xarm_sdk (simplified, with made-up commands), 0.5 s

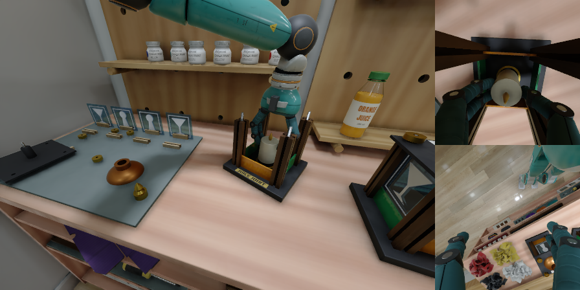R 270 -326 386, 0 0 -100, 0 100 0, 126, tips 0 -75 146, 12 74 147, -12 74 147. L 536 225 92, 1 4 -100, 4 -100 -4, 40, tips 0 29 145, 12 -29 147, -12 -29 146. Base. Head 45 32. Camera 172 63 316, 60 60 -53, 71 -71 0
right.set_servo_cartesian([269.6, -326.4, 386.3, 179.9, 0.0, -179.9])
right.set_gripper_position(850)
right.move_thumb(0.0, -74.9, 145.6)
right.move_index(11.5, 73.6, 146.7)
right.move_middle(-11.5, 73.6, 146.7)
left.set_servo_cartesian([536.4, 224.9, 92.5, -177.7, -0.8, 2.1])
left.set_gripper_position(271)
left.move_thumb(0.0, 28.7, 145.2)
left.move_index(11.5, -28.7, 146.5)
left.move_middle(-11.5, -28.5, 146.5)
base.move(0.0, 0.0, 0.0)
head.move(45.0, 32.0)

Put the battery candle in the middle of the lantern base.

right.set_servo_cartesian([269.5, -326.5, 386.1, 179.9, 0.0, -179.9])
left.set_servo_cartesian([536.9, 223.5, 85.4, -177.7, -0.9, 2.1])
left.set_gripper_position(173)
left.move_thumb(0.0, 15.9, 141.5)
left.move_index(11.5, -18.1, 144.4)
left.move_middle(-11.5, -18.0, 143.7)
base.move(-0.1, 0.1, 0.0)
head.move(44.8, 32.0)
